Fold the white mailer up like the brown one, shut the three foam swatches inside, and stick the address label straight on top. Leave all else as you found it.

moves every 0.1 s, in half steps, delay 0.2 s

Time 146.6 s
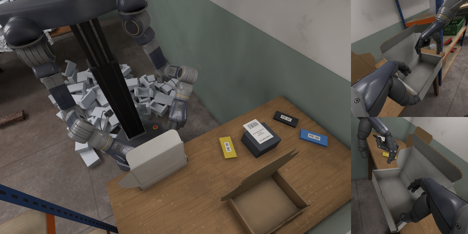C553 R441673331523596517587487453070t515505625i524589625m506589625r490541566l478539560e363667386 L479670361469595488508515599066t515494624i523413625m506413625r490460566l478461559e476666451

R441480429529542466500 L429538416508528458500
R477482413523544463500 L439552421506526462500
R508484401520544463500 L466576442503516476500
R525486399517544463500 L495592467e493502493
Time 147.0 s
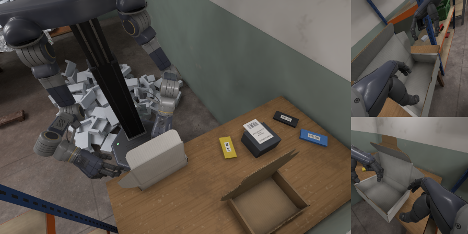C553 R426669319549583525567482428070t515505625i524589625m506589625r490541566l478539560e361668388 L468675346493600497527505596066t515494624i523413625m506413625r490460566l478461559e483661440

R533486400515542462500 L508584485499500499500
R537488404513536467500 L509562495
R534492421507522481500 L503546497
R528496445502510493500 L500538500
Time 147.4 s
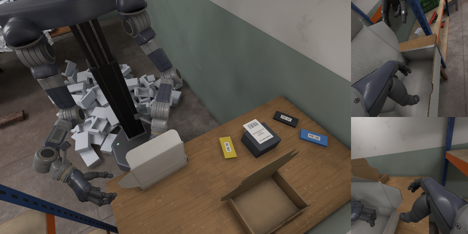C553 R431665297577562515535480408070t515505625i524589625m506589625r490541566l478539560e364666383 L465693336503600499534499594066t515494624i523412625m506413625r490460566l478461559e482660435

R518498473 L500534503
R507498493 L500528503
L500530506i500499501
Lt500498501
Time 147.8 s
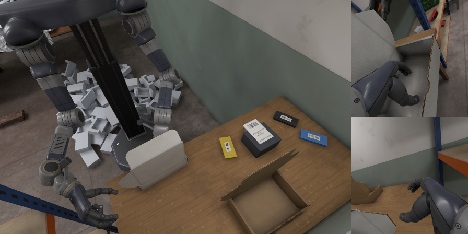C553 R437663283584554509523481405070t515505625i524589625m506589625r490541566l478539560e367662376 L465700335503600498534501594066t515495624i523414625m506413625r490460566l478461559e481661436

Li501498501
hold
Lt500497500i501497500
Lt500496500i501496500
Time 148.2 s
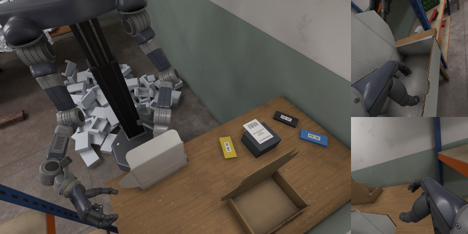C553 R437663284584554509523480405070t515505625i524589625m506589625r490541566l478539560e368662375 L465700335503600498534501594067t515496624i523415625m506413625r490460566l478461559e481661436

R500500500
R499500499 Lt500496501i501495500
R499500499 Lt500495501
hold
Li500495500
hold
